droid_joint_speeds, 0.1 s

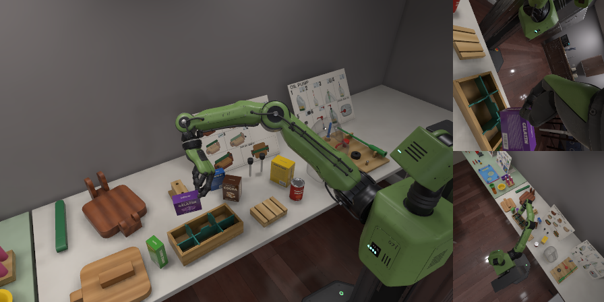R joints -32 132 58 94 30, 493 -436 976, 43 15 -89, -43 90 -5, 6, tips 23 39 122, 22 51 122, -1 69 128, -10 43 56. Torso joints 463. Base. Camera 710 271 1668, -34 -73 -59, -90 44 -3

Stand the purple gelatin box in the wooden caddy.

[-0.02, -0.01, 0.03, -0.04, -0.02, 1.00, 0.000, 0.000, 0.000, 0.000, 0.000, 0.000, 0.000, 0.000, 0.000, 0.000, 0.000, 0.000, -0.002, 0.000, 0.000, 0.00]
